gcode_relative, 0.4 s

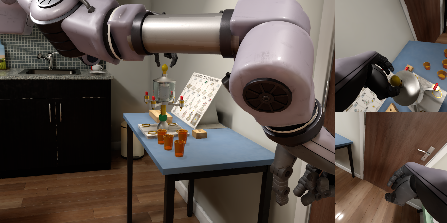R 467 -707 236, 3 26 -96, 100 2 4, 19, tips 14 30 125, 22 64 125, 5 63 125, -11 40 66, -27 38 60. L 631 400 343, 0 0 -100, -90 43 0, 45, tips 16 -17 124, 23 -76 125, 5 -76 125, -12 -42 60, -27 -39 54. Base. Camera 160 -1033 440, 32 92 -21, 95 -32 3

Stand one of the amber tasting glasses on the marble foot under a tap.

T2 G91 G1 X-15.0 Y-22.5 Z17.2 A-2.6 B0.6 C3.8 S58.1
T2 M100 (thumb) 0.0 1.6 0.5
T2 M100 (index) 0.7 -2.3 0.1
T2 M100 (middle) 0.0 -3.0 -0.5
T2 M100 (ring) 0.2 1.4 5.4
T2 M100 (little) 0.4 1.3 4.4
